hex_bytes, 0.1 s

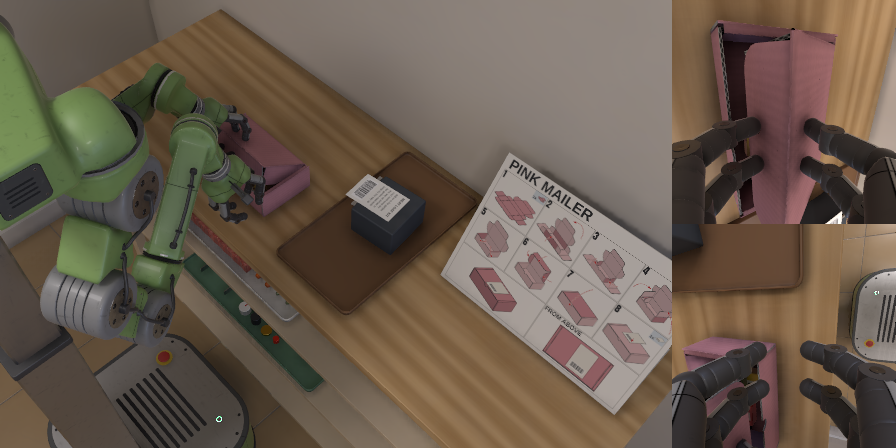R -188 1128 909, 23 95 22, -69 32 -64, 27, tips 18 -21 146, 18 21 146, -18 21 147, -18 -21 146. L -227 1128 1081, 40 87 30, 64 -50 58, 34, tips 18 23 146, 18 -27 146, -18 -25 146, -18 22 145. Base. Camera 2110, 0 80 60, 100 0 0

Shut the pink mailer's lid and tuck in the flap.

8AC7CF7E47D5806808C8F8008008008008008008008008008008008007FF7C181A7C2805806BE38008008008007DF80E8007CE80B80080D807800800800
